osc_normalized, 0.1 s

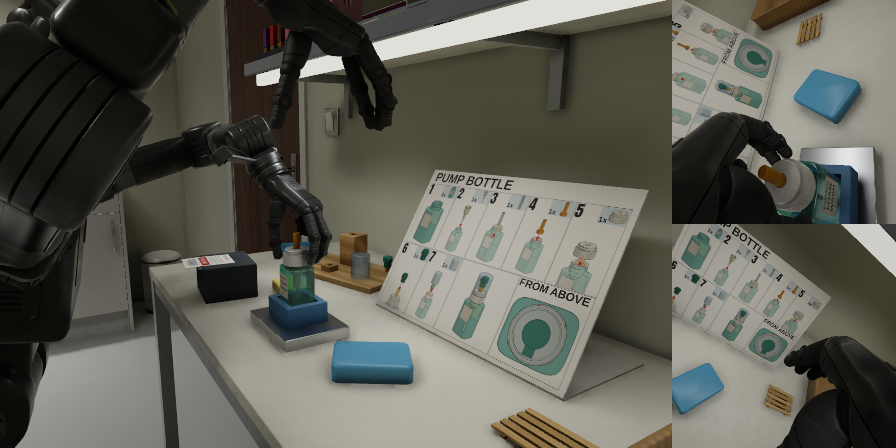R 394 -348 360, 0 0 -100, 100 0 0, 96, tips 15 -12 123, 21 106 124, 4 106 125, -13 107 122, -28 104 102. L 442 -88 137, -2 -2 -100, -63 77 0, 56, tips 15 -11 125, 23 -82 126, 7 -82 126, -10 -40 66, -22 -39 59. Base. Camera 175 -870 347, 39 90 -19, 92 -40 -1

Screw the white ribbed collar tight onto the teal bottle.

[0.000, 0.000, 0.000, 0.000, 0.000, 0.000, -1.00, 0.000, 0.000, 0.000, 0.000, 0.000, 0.000, 0.000, 0.000, 0.000, 0.000, 0.000, 0.000, 0.000, 0.000, 0.000, 0.000, 0.000, 0.003, -0.005, 0.001, 0.283, -0.16, 0.000, 0.000, 0.000, 0.000, 0.000, 0.000, 0.000, 0.000, 0.000, 0.000, 0.000, 0.000, 0.000, 0.000, 0.000, 0.000, 0.000, 0.000]
